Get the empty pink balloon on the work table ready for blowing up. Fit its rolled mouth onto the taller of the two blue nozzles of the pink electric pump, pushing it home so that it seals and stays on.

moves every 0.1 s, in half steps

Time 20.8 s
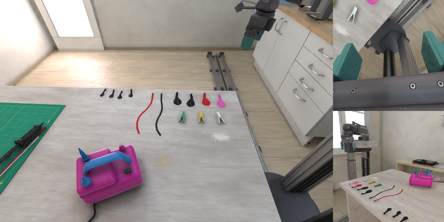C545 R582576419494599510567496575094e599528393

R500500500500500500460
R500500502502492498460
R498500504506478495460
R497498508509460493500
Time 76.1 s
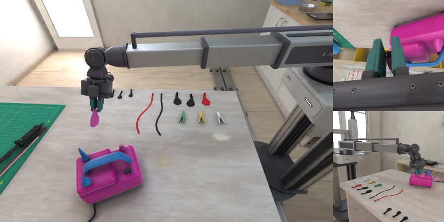C545 R427612364479590462598520492013e463568383

R487478467472526505500
R488478457472524505500
R490476445470524505500
R492474439470522503500
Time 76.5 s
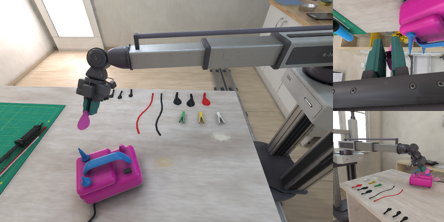C545 R425608355468580450594519471012e465568381

R495472428470520501500
R498470422470518501500
R503468415470518499500
R507466411470518497500
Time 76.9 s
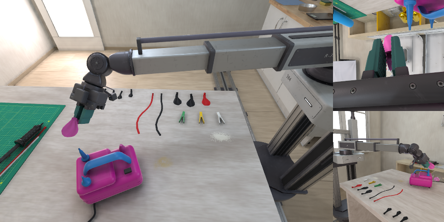C545 R425602338461569439589511455012e468568372

R508470419472514497500
R507474431476510498500
R507480447482508498500
R506486459486506497500
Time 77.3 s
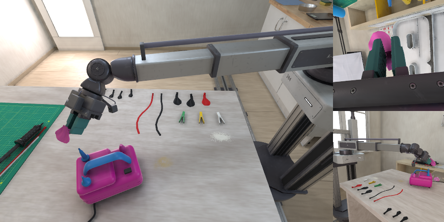C545 R426597325457559432585501448013e472568362

R504492478
hold
hold
hold
R500504502
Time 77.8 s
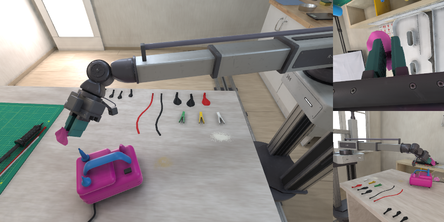C545 R426596323457558431585500447013e472568360

R500518500e502518500
R500536500e500534500
R500548500e500546498
R500550500e500548500
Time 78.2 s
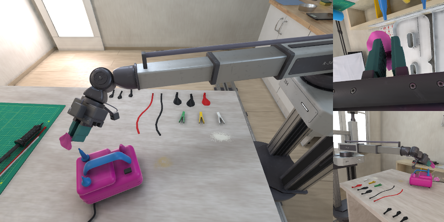C545 R426604323457558431585500447013e472574360

R500544500e500544500
R500528500e500530500
hold
hold
